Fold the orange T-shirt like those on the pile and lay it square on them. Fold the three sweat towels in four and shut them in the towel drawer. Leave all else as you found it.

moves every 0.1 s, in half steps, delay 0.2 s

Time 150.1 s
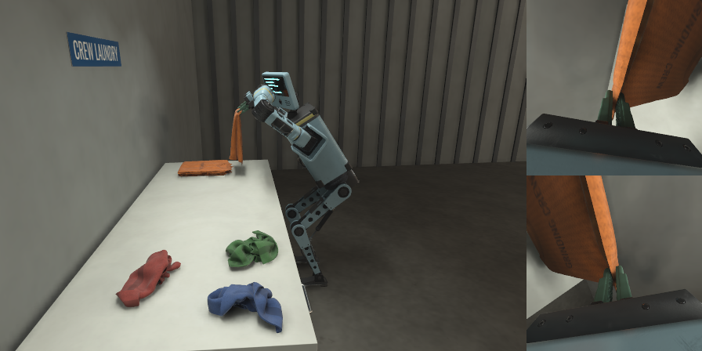C518 R453573862418557494443418496008e498571936 L456573812418558495558582504008e496561741

B507488499
B506490500
B505491500
B503493500
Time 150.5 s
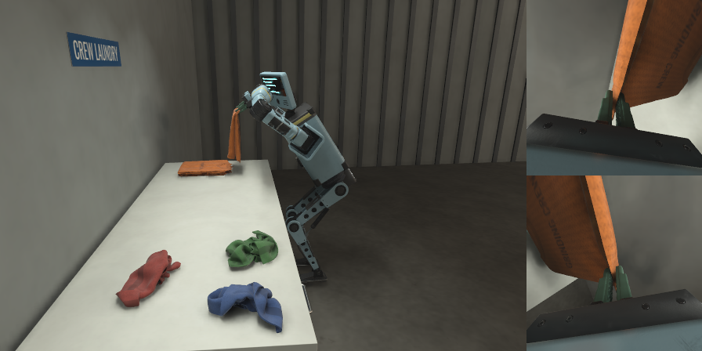C518 R450573868418557494443418496008e495571942 L453573818418558495558582504008e493561746

B502496500
hold
hold
hold
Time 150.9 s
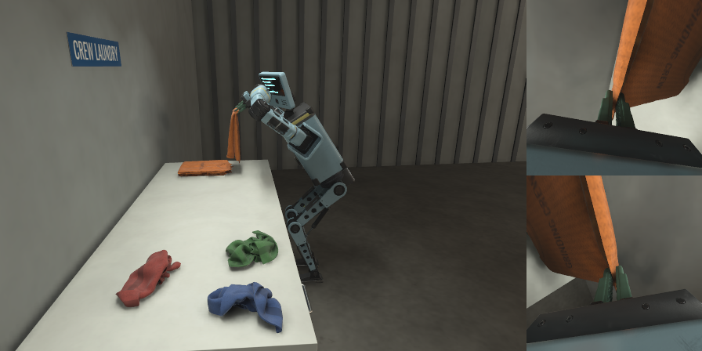C518 R449573870418557494443418496008e494571944 L452573820418558495558582504008e492561748

hold
hold
hold
hold
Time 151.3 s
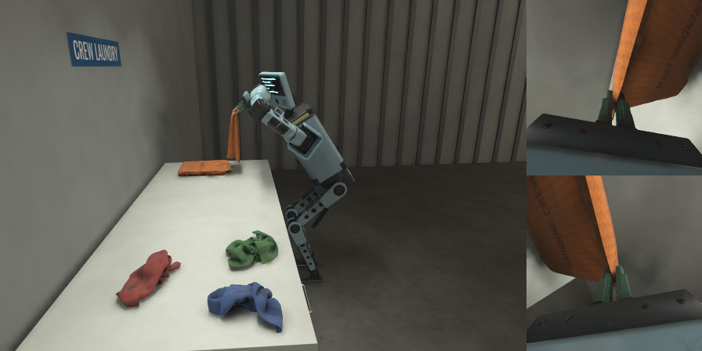C518 R449573870418557494443418496008e494571944 L452573820418558495557582504008e492561748

hold
hold
hold
hold
hold
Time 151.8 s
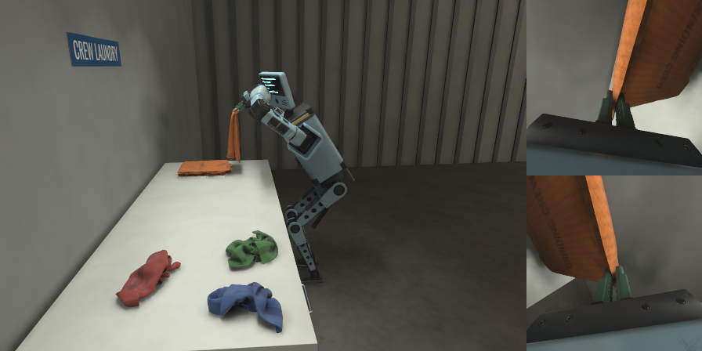C518 R449573870418557494443418496008e494571944 L452573820418558495558582504008e492561748

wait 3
R495508502501500498500 L495508502
R488520504 L487518506499500497500
R478530507501500496500 L478528507499500496500
R472534507500502494500 L473534506500500494500
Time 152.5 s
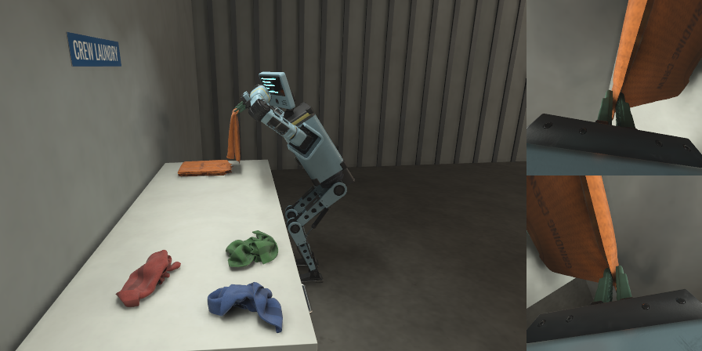C518 R448575870419558494442418496008e494572944 L451575820419558495558581504008e491562749

R470534502500502494500 L470536502500500494500
R469534498501500492500 L468534500500500494500
R469532498501500492500 L469532498501500492500
R467532497501500492500 L467532497501500492500
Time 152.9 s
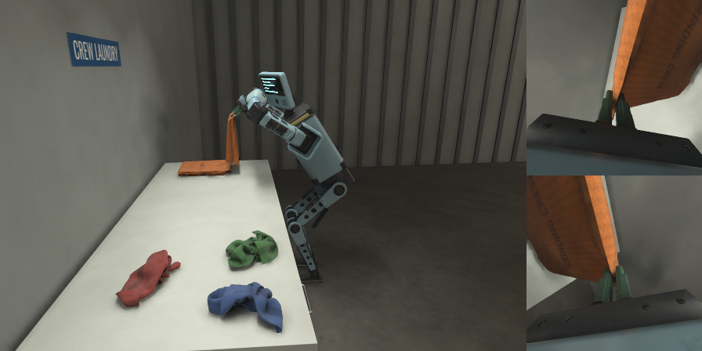C518 R441582871422562495438422496008e491577945 L445582821422562495562578504008e488567749

R467532497501500492500 L465532497501500492500
R466530499501500492500 L465530497501500492500
R467530497501500492500 L467530497501500492500
R465530497500500494500 L467530497500500494500
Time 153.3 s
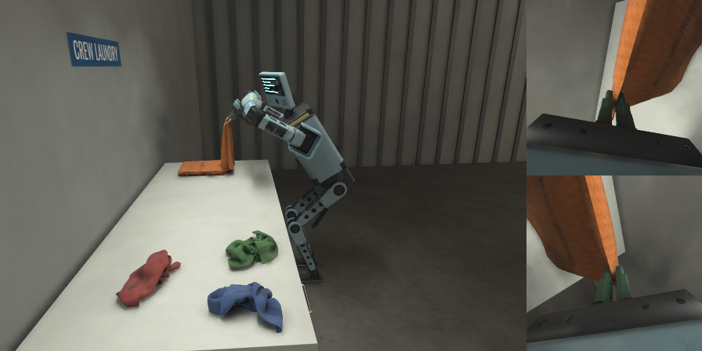C518 R434589871426567496433426496008e488581943 L437589821426567495567574504008e485572749

R465530499500500494500e492510493 L465530499502500494500e494514500
R465528499501500492500 L465530499501500492500
R467528497501500492500 L467528497501500492500
R467530497500500494500 L467528497501500492500
